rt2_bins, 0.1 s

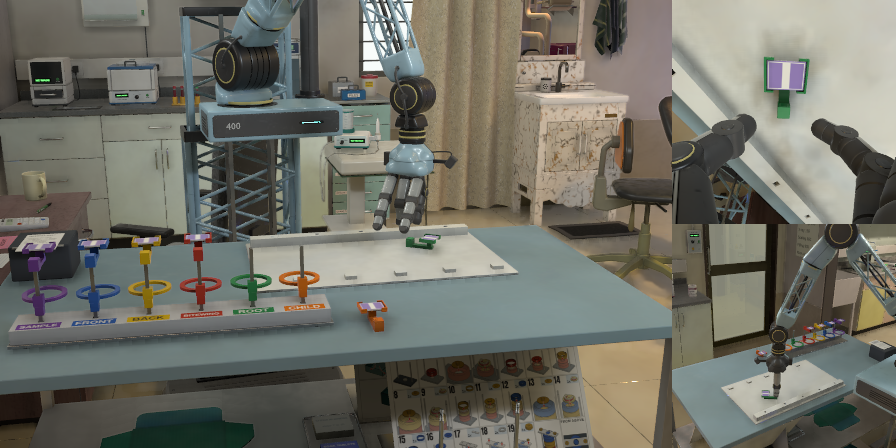R 538 284 70, 3 -1 -100, 75 -66 3, 57, tips 0 -41 176, 30 125 157, 0 39 178, -30 124 157. Base. Camera 2092 -330 524, -93 26 -27, 27 96 -1

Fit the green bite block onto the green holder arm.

0 128 128 122 128 129 128 184 128 131 128 128 128 128 128 125 128 128 128 128 128 128 128
